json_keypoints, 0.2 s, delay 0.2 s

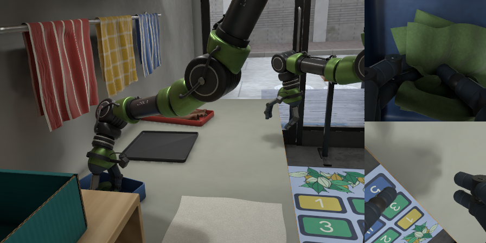R 359 -302 80, 37 0 -93, 93 1 37, 65, tips 0 -42 145, 12 41 147, -12 41 147. L 543 389 24, 0 0 -100, -25 97 0, 20, tips 0 22 145, 12 -15 146, -12 -15 146. Base. Camera -180 815 515, 65 -68 -33, -74 -67 -6
{"right": {"points": [314.0, -302.6, 191.2, 319.2, -302.5, 63.9, 398.4, -302.0, 95.8], "thumb": [0.0, -41.9, 145.4], "index": [11.5, 40.6, 146.5], "middle": [-11.5, 40.6, 146.6]}, "left": {"points": [543.4, 389.4, 143.8, 538.5, 408.1, 23.7, 548.4, 369.4, 23.9], "thumb": [0.0, 22.0, 145.3], "index": [11.5, -15.1, 146.3], "middle": [-11.5, -15.0, 145.8]}, "base": [0.0, 0.0, 0.000]}

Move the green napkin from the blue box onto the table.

{"right": {"points": [314.0, -302.6, 191.2, 319.0, -302.5, 63.9, 398.6, -302.0, 95.9], "thumb": [0.0, -41.7, 145.4], "index": [11.5, 40.7, 146.5], "middle": [-11.5, 40.9, 146.6]}, "left": {"points": [543.4, 385.5, 152.1, 535.9, 414.2, 32.0, 551.0, 355.4, 32.3], "thumb": [0.0, 33.3, 145.2], "index": [11.5, -31.9, 146.7], "middle": [-11.5, -32.0, 146.7]}, "base": [0.0, -0.1, 0.000]}
